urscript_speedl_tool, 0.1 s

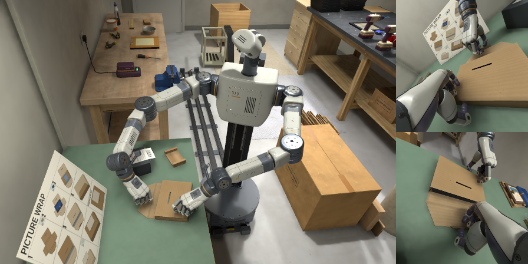R -214 1020 743, -9 99 4, 86 10 -49, 7, tips 18 31 105, 18 63 108, 6 44 74, -10 40 66, -21 39 60. L -21 1005 674, -23 97 -10, 89 25 38, 31, tips 16 -16 107, 16 -79 108, 6 -44 74, -10 -41 66, -21 -39 60. Camera 1900, 2 64 77, 100 -4 0

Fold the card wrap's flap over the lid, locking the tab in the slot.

speedl(in_tool([0.000, 0.000, 0.000, 0.00, 0.00, 0.00]), a=5) # right
rq_move(241) # right
set_thumb([0.000, 0.000, 0.000]) # right
set_index([0.000, 0.000, 0.000]) # right
set_middle([0.000, 0.000, 0.000]) # right
set_ring([0.000, 0.000, 0.000]) # right
set_little([0.000, 0.000, 0.000]) # right
speedl(in_tool([0.000, 0.000, 0.000, 0.00, 0.00, 0.00]), a=5) # left
rq_move(166) # left
set_thumb([0.000, 0.000, 0.000]) # left
set_index([0.000, 0.000, 0.000]) # left
set_middle([0.000, 0.000, 0.000]) # left
set_ring([0.000, 0.000, 0.000]) # left
set_little([0.000, 0.000, 0.000]) # left
